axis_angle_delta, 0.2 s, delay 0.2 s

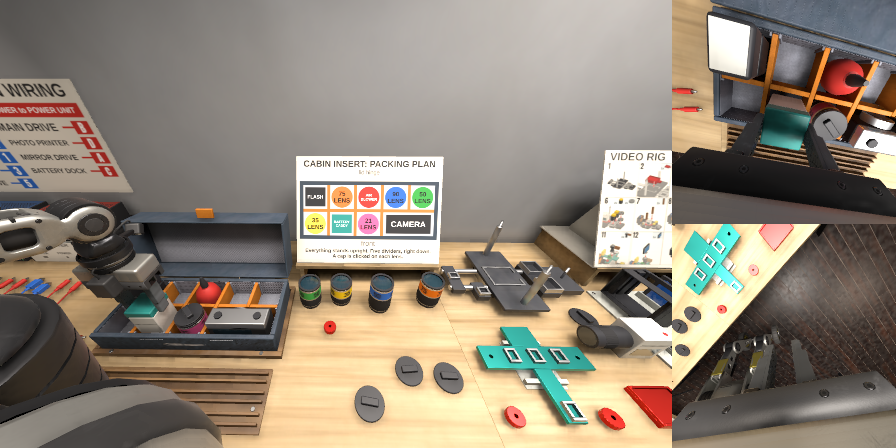R 330 -351 272, 0 0 -100, 0 -100 0, 22. L 157 531 108, 0 0 -100, 51 -86 0, 54. Base. Head 31 34. Camera 115 46 507, 70 43 -57, 52 -85 0

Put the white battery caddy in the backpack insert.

right position: 0.0 0.0 0.0
left position: 0.0 0.0 -2.9; rotation: 0.53 -0.70 -0.49 0.1; gripper: 4.4
base: 0.0 0.0 0.0
head: -0.1 0.0
